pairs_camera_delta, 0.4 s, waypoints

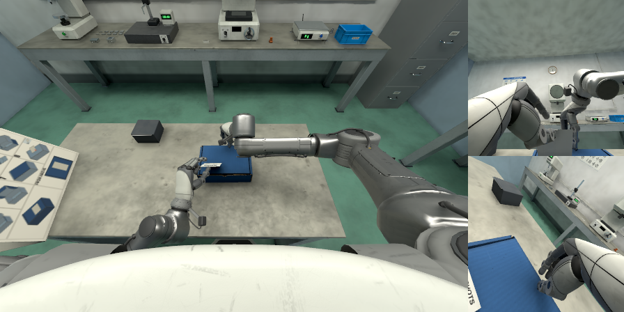R -29 -61 745, 1 55 83, -45 -74 50, 10, tips 16 37 134, 26 63 135, 7 64 136, -11 43 72. L -105 31 579, 47 -44 77, 30 89 33, 11, tips 15 -30 134, 16 -68 136, 7 -47 80, -11 -43 71. Base. Head 0 56. Camera 677, 0 -56 -83

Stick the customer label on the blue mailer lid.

R: position x=+1 y=+9 z=+5 rotation rx=+0.2 ry=+0.0 rz=+0.2 grip=+7 thumb thumb_x=+0 thumb_y=-4 thumb_z=-1 index index_x=+0 index_y=+6 index_z=+0 middle middle_x=+0 middle_y=+6 middle_z=+0 ring ring_x=+0 ring_y=+0 ring_z=-1 | L: position x=+0 y=-1 z=+1 rotation rx=+0.0 ry=+0.0 rz=+0.0 grip=+10 thumb thumb_x=-2 thumb_y=+9 thumb_z=+0 index index_x=+0 index_y=-8 index_z=+0 middle middle_x=-1 middle_y=+0 middle_z=-1 ring ring_x=+0 ring_y=+0 ring_z=+0
